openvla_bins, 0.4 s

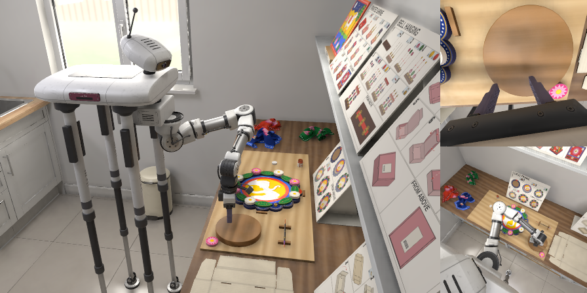R 40 286 1571, 2 90 44, -2 44 -90, 63. Base. Camera 1005, -2 -90 -43

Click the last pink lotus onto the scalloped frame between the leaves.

91 155 79 128 114 121 146 128 128 128
